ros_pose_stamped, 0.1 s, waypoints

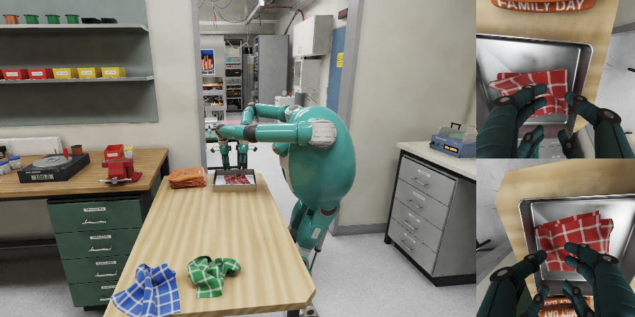R 353 -195 96, 11 -7 -99, 1 100 -7, 26, tips 0 -22 145, 12 21 147, -12 21 147. L 442 -201 92, -11 -7 -99, 0 -100 7, 26, tips 0 22 146, 12 -21 147, -12 -21 147. Base. Camera 421 1360 668, -3 -95 -32, -100 4 -2
right_pose: {position: {x: 0.3535, y: -0.1954, z: 0.0957}, orientation: {x: 0.005, y: 0.998, z: -0.036, w: 0.056}}
right_gripper: {position: 0.0262}
right_thumb: {thumb_x: 0.0000, thumb_y: -0.0221, thumb_z: 0.1454}
right_index: {index_x: 0.0115, index_y: 0.0211, index_z: 0.1469}
right_middle: {middle_x: -0.0115, middle_y: 0.0212, middle_z: 0.1468}
left_pose: {position: {x: 0.4423, y: -0.2008, z: 0.0923}, orientation: {x: 0.998, y: -0.002, z: -0.054, w: 0.036}}
left_gripper: {position: 0.0262}
left_thumb: {thumb_x: 0.0000, thumb_y: 0.0223, thumb_z: 0.1456}
left_index: {index_x: 0.0115, index_y: -0.0209, index_z: 0.1471}
left_middle: {middle_x: -0.0115, middle_y: -0.0211, middle_z: 0.1467}
base: {forward: 0.0000, left: 0.0000, turn_left: 0.000}

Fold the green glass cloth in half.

right_pose: {position: {x: 0.3497, y: -0.1834, z: 0.1252}, orientation: {x: 0.004, y: 0.998, z: -0.034, w: 0.056}}
right_gripper: {position: 0.0276}
right_thumb: {thumb_x: 0.0000, thumb_y: -0.0232, thumb_z: 0.1454}
right_index: {index_x: 0.0115, index_y: 0.0221, index_z: 0.1469}
right_middle: {middle_x: -0.0115, middle_y: 0.0217, middle_z: 0.1468}
left_pose: {position: {x: 0.4459, y: -0.1885, z: 0.1232}, orientation: {x: 0.998, y: -0.002, z: -0.055, w: 0.031}}
left_gripper: {position: 0.0269}
left_thumb: {thumb_x: 0.0000, thumb_y: 0.0224, thumb_z: 0.1456}
left_index: {index_x: 0.0115, index_y: -0.0219, index_z: 0.1471}
left_middle: {middle_x: -0.0115, middle_y: -0.0218, middle_z: 0.1466}
base: {forward: 0.0000, left: -0.0003, turn_left: 0.000}
